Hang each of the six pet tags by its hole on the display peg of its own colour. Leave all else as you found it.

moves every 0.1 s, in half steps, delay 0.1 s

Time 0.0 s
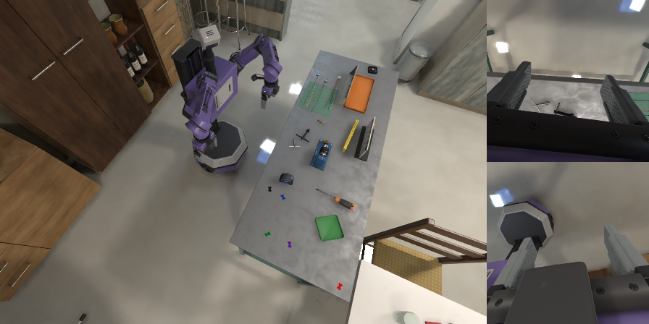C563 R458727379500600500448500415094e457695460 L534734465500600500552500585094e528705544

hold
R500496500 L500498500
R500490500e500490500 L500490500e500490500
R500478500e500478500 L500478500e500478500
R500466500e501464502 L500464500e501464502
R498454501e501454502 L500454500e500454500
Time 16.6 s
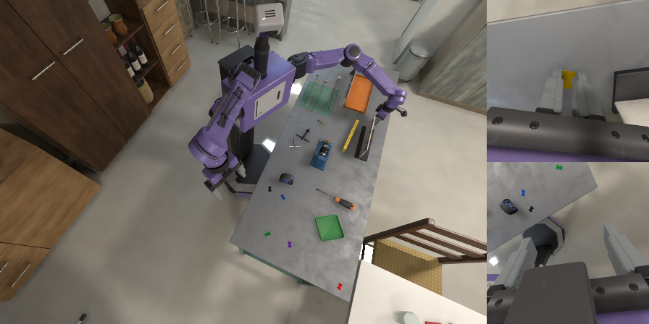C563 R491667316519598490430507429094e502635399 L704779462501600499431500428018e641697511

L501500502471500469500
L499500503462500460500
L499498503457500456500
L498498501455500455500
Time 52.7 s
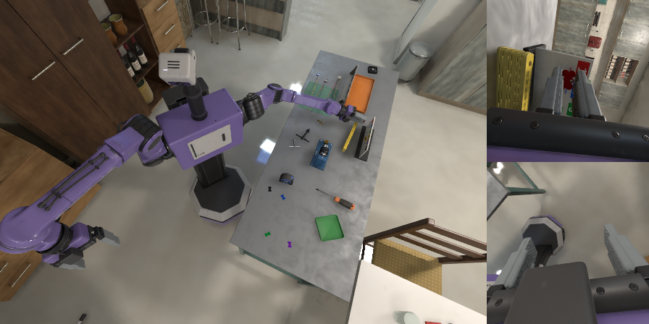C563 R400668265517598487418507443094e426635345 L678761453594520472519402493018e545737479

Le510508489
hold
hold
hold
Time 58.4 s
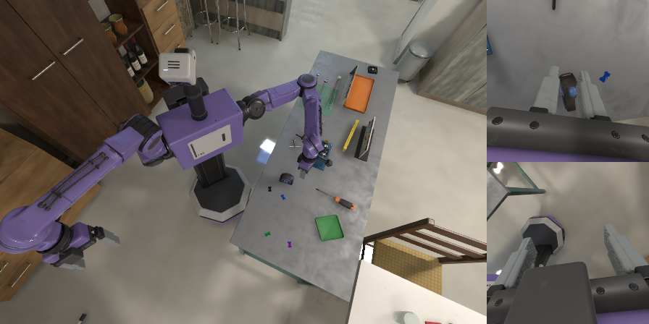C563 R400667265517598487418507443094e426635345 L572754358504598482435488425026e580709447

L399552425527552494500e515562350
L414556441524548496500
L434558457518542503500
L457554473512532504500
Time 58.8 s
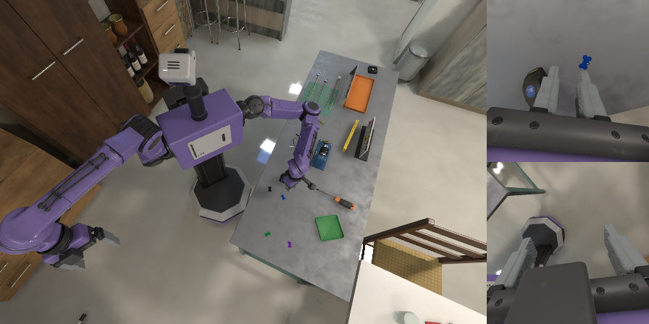C563 R400668264517598487418507443094e426635345 L557761346503600494418499443026e582717429

L476546485508522505500
L490534495
hold
hold
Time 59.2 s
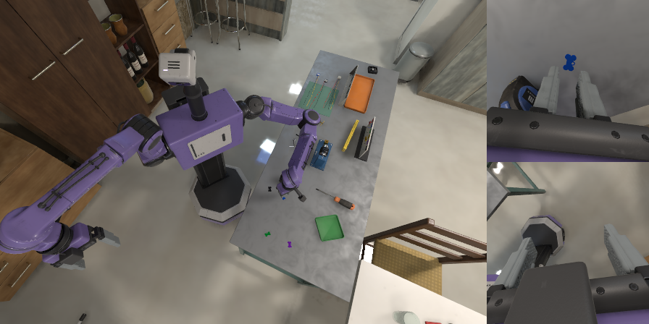C563 R400668265517598487418507443094e426635345 L552769343501600500410501456026e581721421

L500502500
hold
hold
L500512500498500501500
L499524498
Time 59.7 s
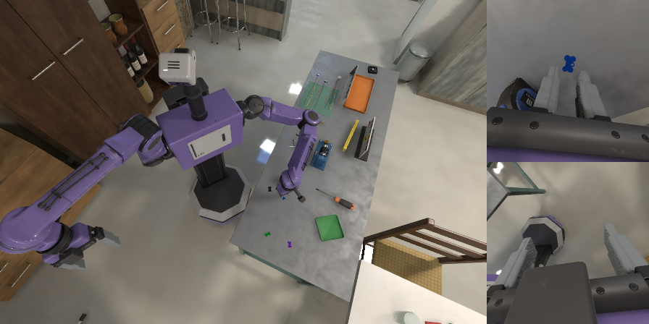C563 R400668265517598487418507443094e426635345 L552770343501600500410501456026e580721421

L499536498
L501540497
L500536500
L500528500
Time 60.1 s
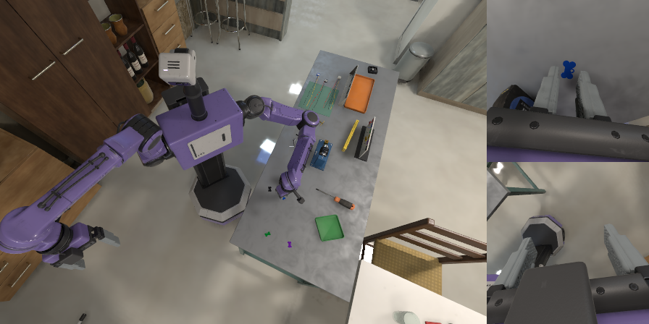C563 R400668265517598487418507443094e426635345 L552776343500600500410500456026e580723422

L500520500
L500514500
L500510500
L500506500
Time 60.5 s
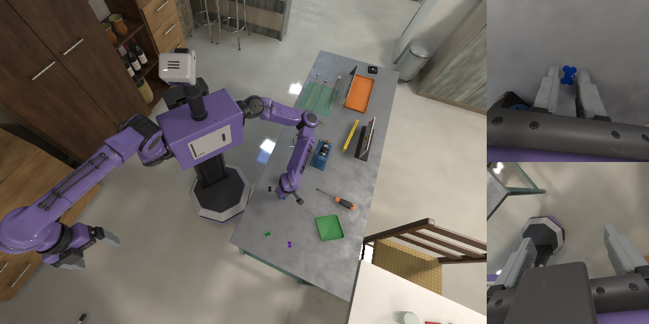C563 R400668265517598487418507443094e426635345 L552779343500600500410500456026e580724422

hold
L500504500500500500497
L500504500500500500496
hold
L500504500500500500497
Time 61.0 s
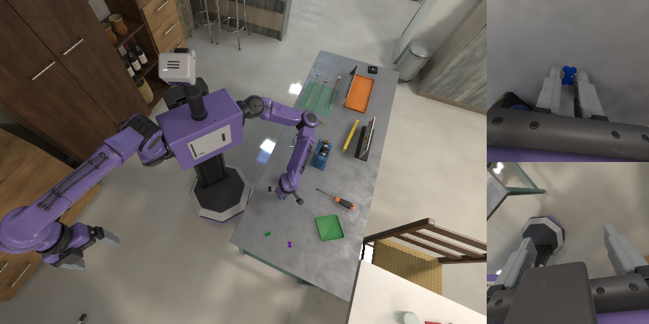C563 R400668265517598487418507443094e426635345 L552779343500600500410500456022e580724422

hold
L500504500500500500497
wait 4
L500502500512500507500
L500502500525500513500
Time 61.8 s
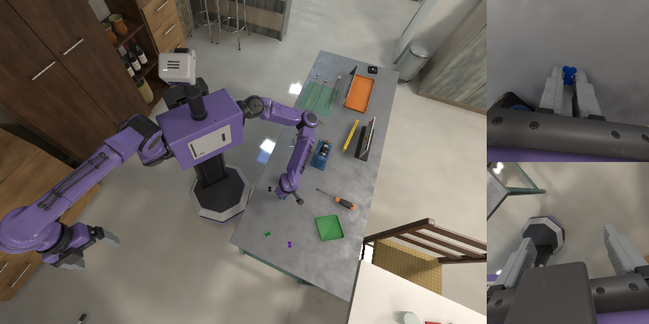C563 R400668265517598487418507443094e426635345 L552779343500600500410500456018e580724422

L500500500539500520500
L502498499552500526500
L502498499559500529500
L501498497560500530500
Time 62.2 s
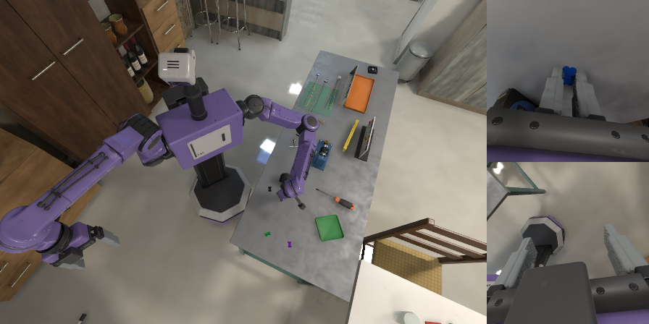C563 R400667265517598487418507443094e426635345 L552778343491598517410500456018e579723414

L501498497548500524496
L501500497535500518509
L501502497
L501500497
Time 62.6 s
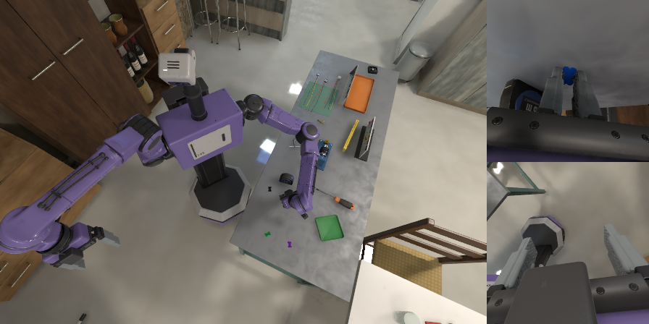C563 R400668265517598487418507443094e426635345 L552777342478587545410500456018e576720400

L502490499502498499500e499502498
L506472501499492491500
L522448508494480475500
L540430517488468463500
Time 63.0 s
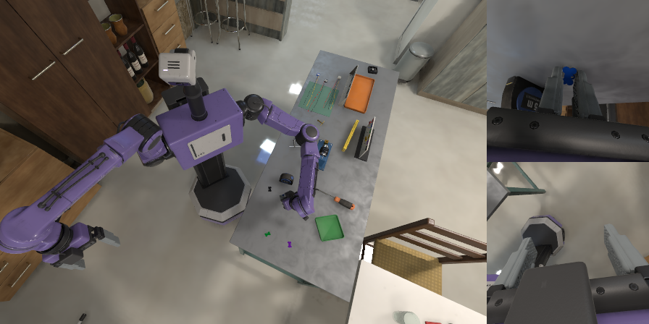C563 R400668265517598487418507443094e426635345 L552775342477585547411502454018e576718400

L565418527484458456500
L584414539482452454500
L601418549482450457500
L606428558481452460500
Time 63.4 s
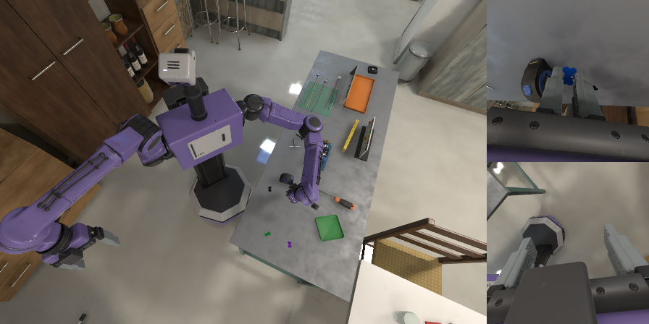C563 R400668265517598487418507443094e426635345 L563762347490593535427516434018e581711413

L604440562480454465500
L602450565481458467500
L594460565482460471500
L591466563483462473500
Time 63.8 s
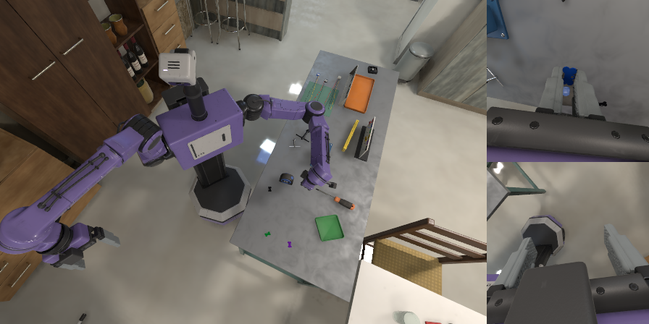C563 R400668265517598487418507443094e426635345 L580752357501597523450520416018e583706430

L584474560482464476500
L579478561483466478500
L577482560483468480500
L574486559483470480500
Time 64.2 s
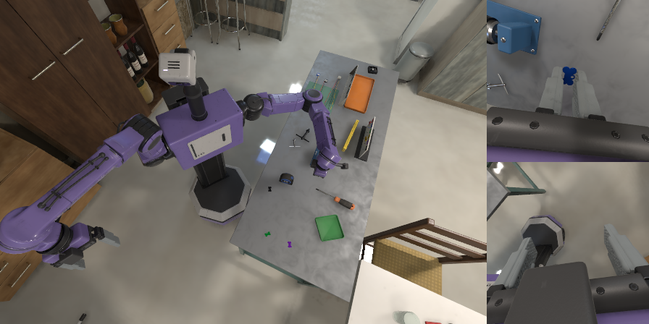C563 R400668265517598487418507443094e426635345 L593748367511598514471517406018e581703444

L573488558481470481500
L572490561480470480500
L572490561480470480500
L572492563478470481500
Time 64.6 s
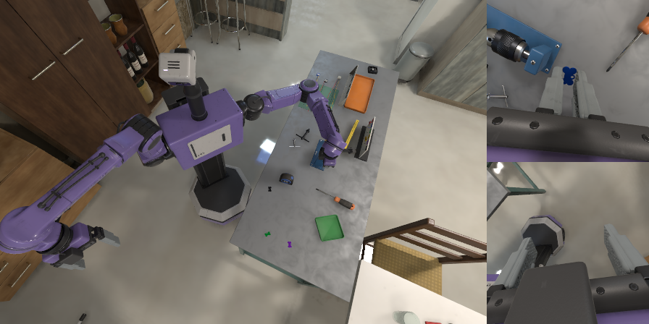C563 R400668265517598487418507443094e426635345 L604746375519598507487509401018e578701453

L573494565475468480500e457468573
L575496568474468479500
L576496570473468477500
L576496570470468476500
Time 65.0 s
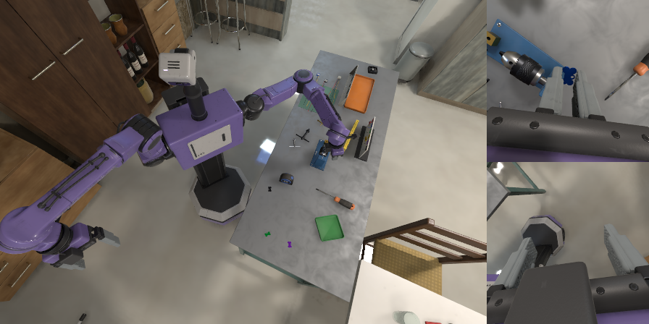C563 R400668265517598487418507443094e426635345 L616745385529596499505497400018e572697465

L574498571469470477500
L572500570469470477500
L569504570469472477500
L566506569467472478500e451502546
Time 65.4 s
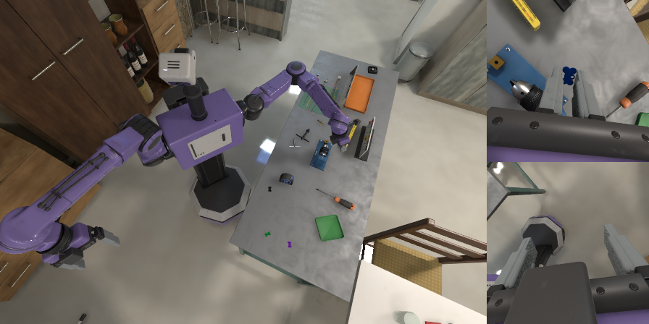C563 R400668265517598487418507443094e426635345 L630745398543589488522477405018e561694478

L565508568467474478500e452506543
L561508565467474478500e454510539
L557510563467476478500e456516535
L556510561466478477500
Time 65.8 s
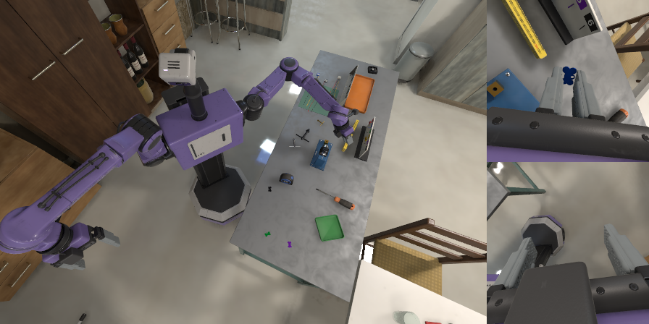C563 R400668265517598487418507443094e426635345 L639746408555582481531459414018e556695483

L553512561467480478500
L552514559465482479500
L548516557466482481500
L547516555465484479500
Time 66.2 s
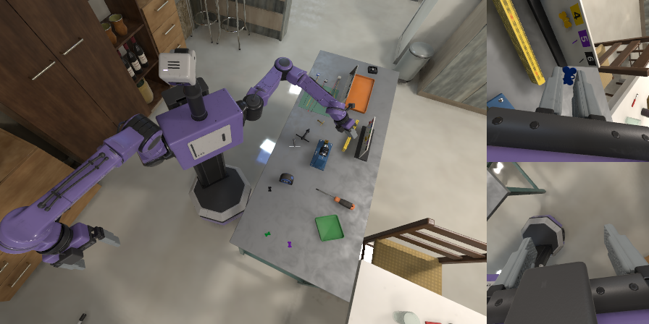C563 R400668265517598487418507443094e426635345 L648748418566570474534440428018e549699488

L546518553468484480500
L544518553468486480500
L542522551466486481500
L540522548466488481500
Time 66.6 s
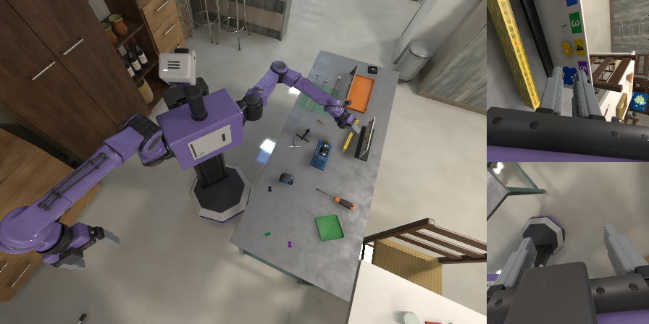C563 R400668265517598487418507443094e426635345 L657751428577555468532423445018e544709490

L538524544468490483500
L536524541470492483500
L533522540473492484500
L531520537474492486500
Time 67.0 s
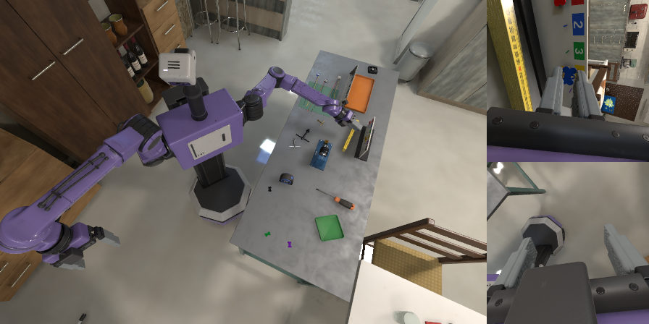C563 R400668265517598487418507443094e426635345 L662755434583543464528413460018e542716490

L531520533474494486500
L528518529475494487500
L528518525476496489500
L527516520476496489500
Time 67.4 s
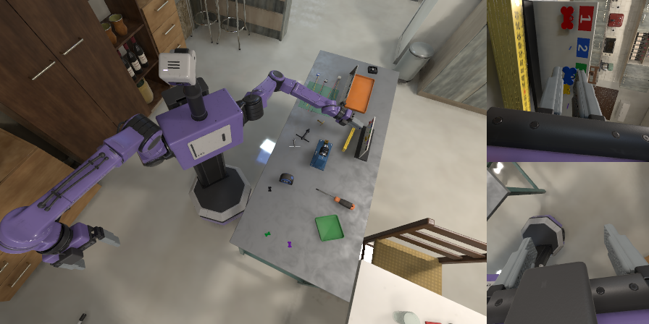C563 R400668265517598487418507443094e426635345 L668758440588529462521405476018e544720488

L530516514476496489500
L531514508477496491500
L532512501482498495500
L528508496489498498500
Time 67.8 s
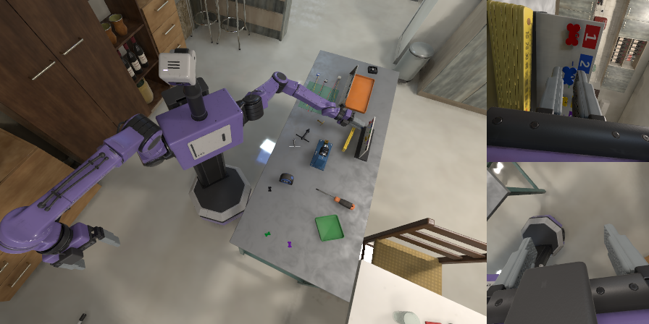C563 R400668265517598487418507443094e426635345 L673761442590519460516402489018e549721485

L520504494494500499500
hold
hold
hold
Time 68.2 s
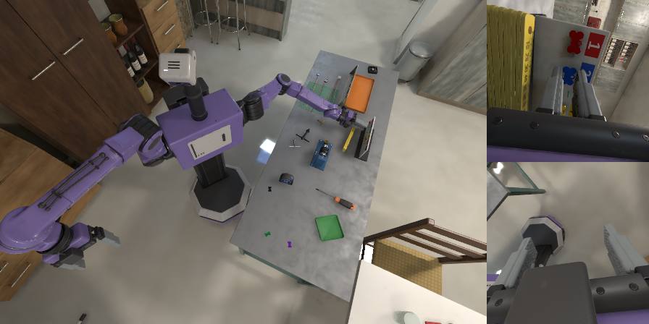C563 R400668265517598487418507443094e426635345 L676762441590517460515401493018e552720483

hold
L503498498
L508498495
L510498494
L508500495
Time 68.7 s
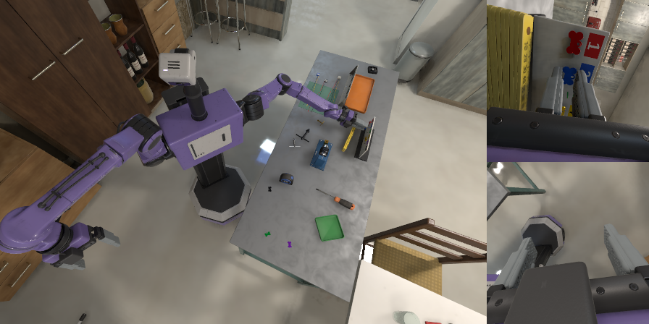C563 R400668265517598487418507443094e426635345 L676762441590517459515401493018e552720483

L509500496
L509502496
L509500496
L509500496
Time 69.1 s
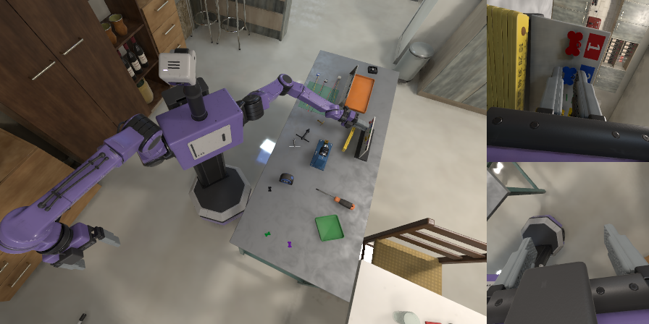C563 R400668265517598487418507443094e426635345 L678762440590517459515401493018e554720482

L508500495
hold
L503502498
hold
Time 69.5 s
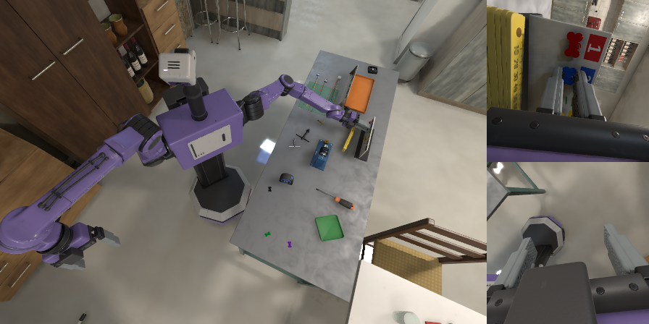C563 R400668265517598487418507443094e426635345 L680762440590517459515401493018e555720480

hold
hold
L500498500500500500510
L500498500500500500508
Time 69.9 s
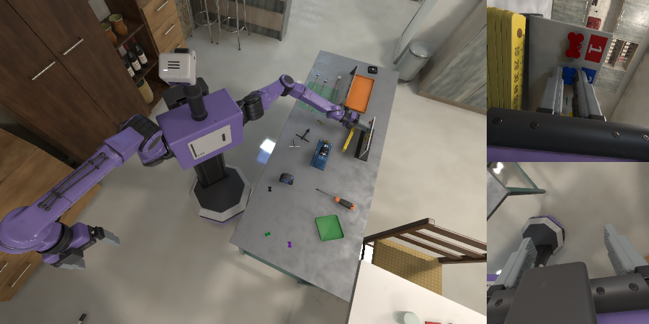C563 R400668265517598487418507443094e426635345 L680762440590517460515401493028e555720480

hold
hold
L497500502
L484498505502500499500
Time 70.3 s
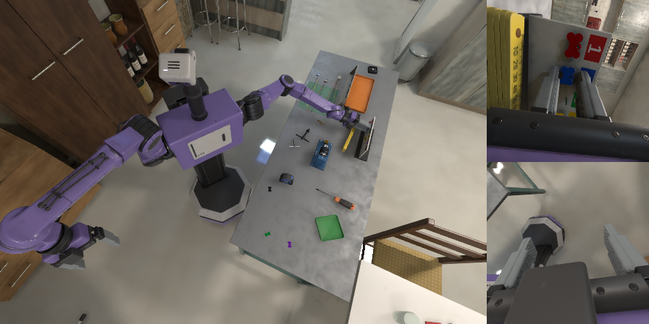C563 R400668265517598487418507443094e426635345 L680762440590517459515401493026e555720480

L469494511507500500500
L449486502524504504500
L435474487540510507500
L424460456555516512500e447480539
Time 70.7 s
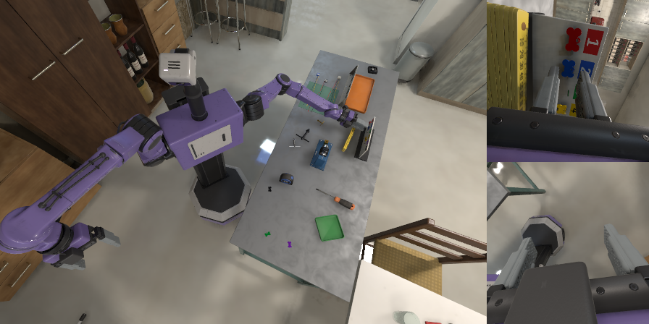C563 R400667265517598487418507443094e426635345 L673761440589522460517403483026e548720485

L420450428565520515500e463464531
L422448401569524518500
L423450388567526519500
L423458376563530521500
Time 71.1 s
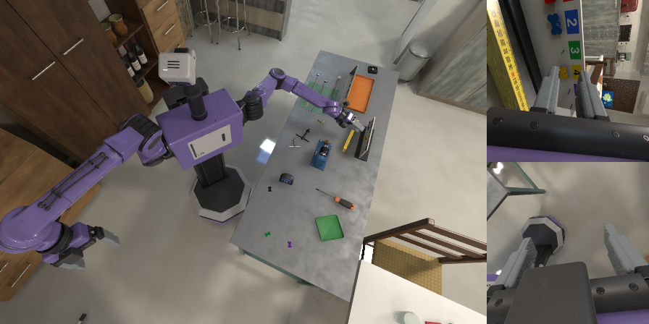C563 R400668265517598487418507443094e426635345 L662754429582542462521415452026e544716489

L420466373561532520500
L418474369558536520500
L417478368555538519500
L416484369551540520500e566456448
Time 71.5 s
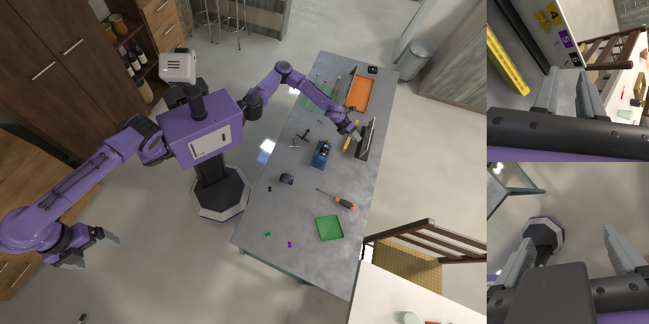C563 R400668265517598487418507443094e426635345 L650748409570562466517438423026e550704487

L416486369550542518500
L414490370547542517500
L412492371543544515500
L411494372540544515500
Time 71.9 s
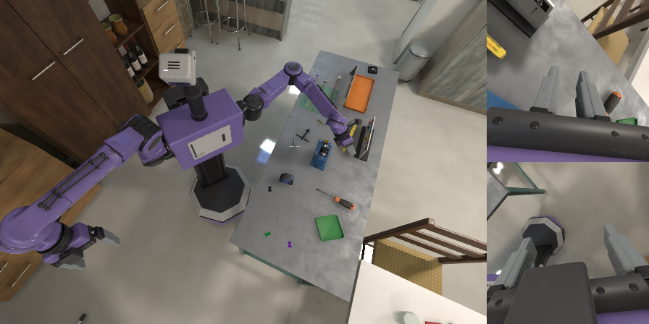C563 R400668265517598487418507443094e426635345 L636745388556577471503463407026e561698478

L410496375538546514500
L410498375536546512500
L409500378534548512500
L408500376533548510500
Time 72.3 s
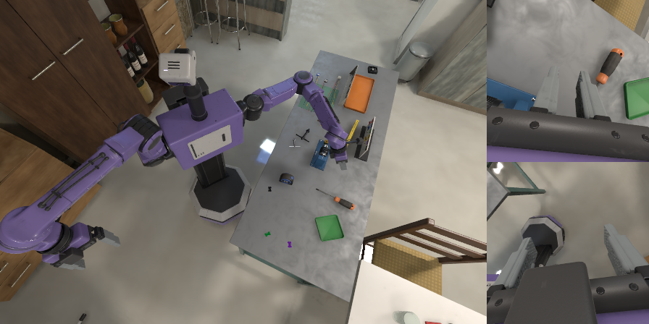C563 R400668265517598487418507443094e426635345 L620745365542588476477485404026e575700459

L408502379531548511500
L407502377528548510500
L406506380527550509500
L406508380524550508500e517512363
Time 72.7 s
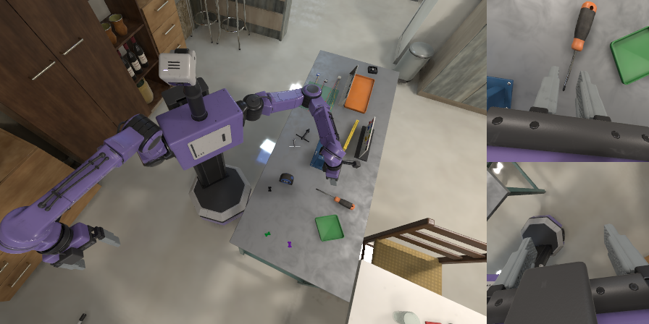C563 R400668265517598487418507443094e426635345 L605745345531593482452499412026e582702439

L404510381523550509500
L404512381521550510500
L404516381521552510500
L405518383520552509500
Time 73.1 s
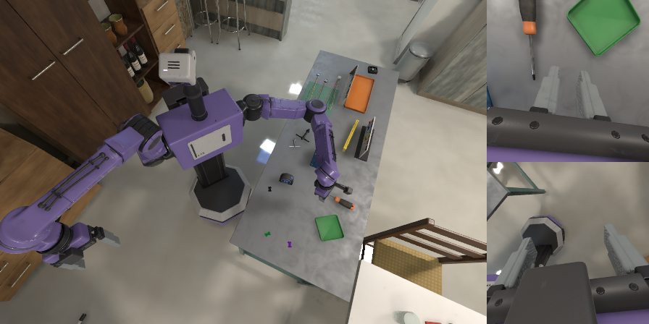C563 R400668265517598487418507443094e426635345 L592747328522597486432505427026e583704422

L404522384518552510500
L405526385515552509500
L405534385514552510500
L409542388513554509500e433516377
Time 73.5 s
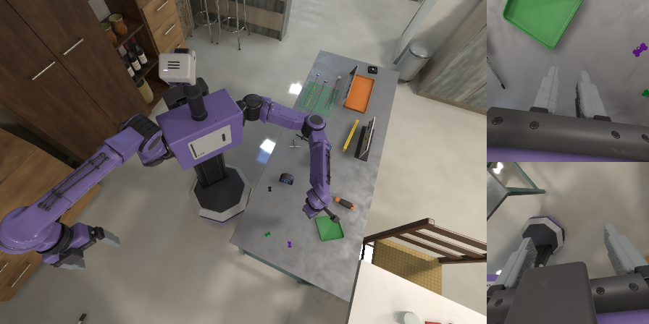C563 R400668265517598487418507443094e426635345 L577751309513599492413508451026e578703400

L410548389511554510500
L415554398511552510500
L424558408508550509500
L441558426506546510500
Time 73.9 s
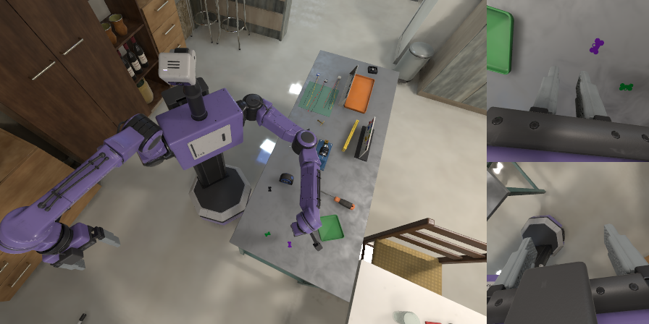C563 R400668265517598487418507443094e426635345 L561760290505600498402505483026e562705375

L456558447505540508500
L475552469503528508500
L489542486
L498526494499506503500
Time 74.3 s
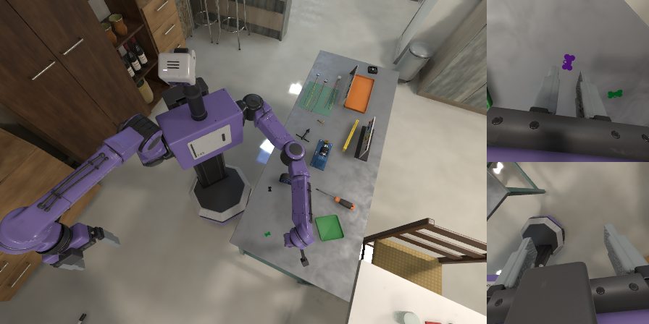C563 R400668265517598487418507443094e426635345 L555767283501600500400501500026e553708367

hold
hold
hold
hold
L502512499
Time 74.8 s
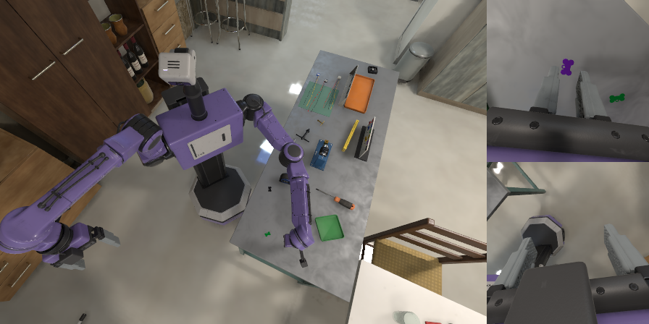C563 R400668265517598487418507443094e426635345 L555770283500600500400500502026e552709366

L502524499
L502538499
L502542499
L500538500
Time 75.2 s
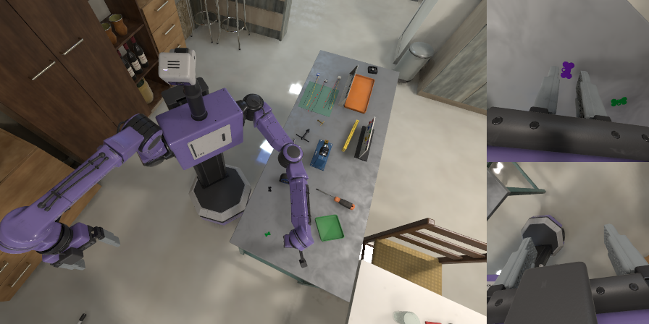C563 R400668265517598487418507443094e426635345 L555773283500600500400500502026e551711366

L500530500
L500518500
L500512500
L500508500
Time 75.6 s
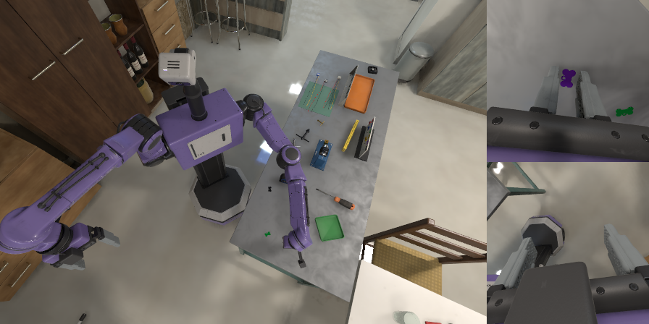C563 R400668265517598487418507443094e426635345 L555778282500600500400500502026e549713366

L500506500
L500504500
hold
hold
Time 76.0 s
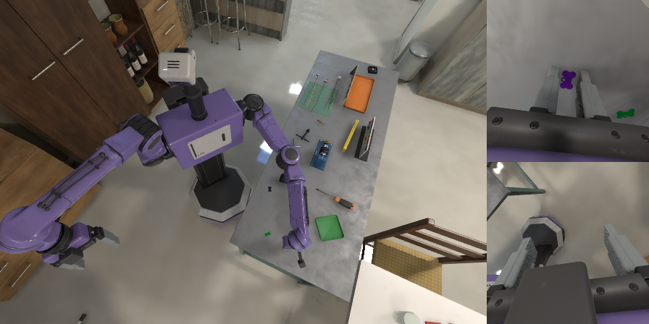C563 R400668265517598487418507443094e426635345 L555779282500600500400500502026e549714366

L500504500500500500497
L500504500500500500496
hold
L500504500500500500497
hold
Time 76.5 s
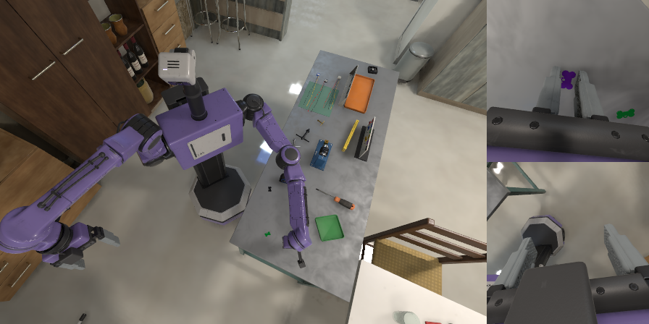C563 R400668265517598487418507443094e426635345 L555779282500600500400500502019e549714366

L500504500500500500497
hold
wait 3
L500504500488500500500
L500502500477500501500
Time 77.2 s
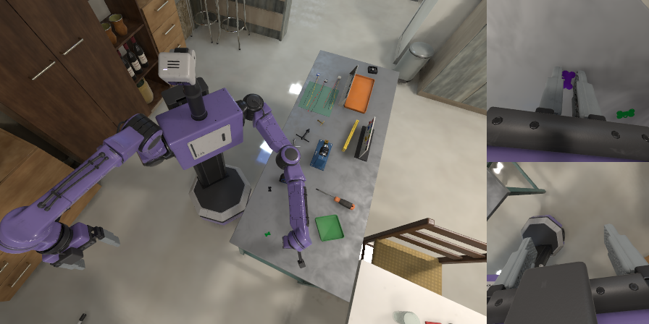C563 R400668265517598487418507443094e426635345 L555779282500600500400500502018e549714366

L500502500461500502500
L503500501451500501500
L502500503443500501500
L502498503442500502500
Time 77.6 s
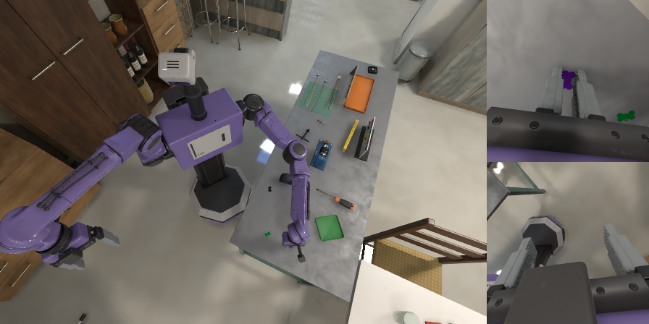C563 R400668265517598487418507443094e426635345 L555778282500598479400500502018e564719379

L500500504452500503500
L500500504465500501500
hold
L501502502
